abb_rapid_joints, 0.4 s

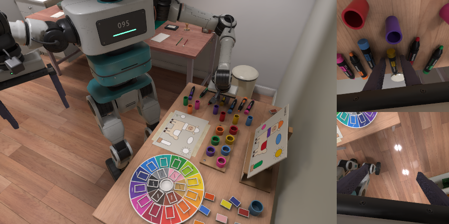R joints -2 114 22 115 -60 96 -149, 336 -381 337, 0 0 -100, 0 -100 0, 128. L joints 69 50 -94 96 -113 102 -13, 390 377 24, -24 44 -86, -88 -47 0, 38. Torso joints 378. Base. Camera 912 -332 759, -59 41 -70, 59 81 -2
T_ROB_R: MoveAbsJ [-2.0,114.0,21.5,114.8,-60.0,96.0,-148.5], vmax, fine, tool0;
T_ROB_R: g_MoveTo 128.0;
T_ROB_L: MoveAbsJ [69.2,49.8,-93.7,96.1,-112.5,101.7,-12.6], vmax, fine, tool0;
T_ROB_L: g_MoveTo 37.9;
Set_torso [377.6];
Set_base [0.0,0.0,0.0];

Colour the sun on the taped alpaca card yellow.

T_ROB_L: MoveAbsJ [68.7,49.6,-93.9,95.5,-112.9,101.1,-12.7], vmax, fine, tool0;
T_ROB_L: g_MoveTo 0.0;
Set_base [-0.3,0.0,0.0];
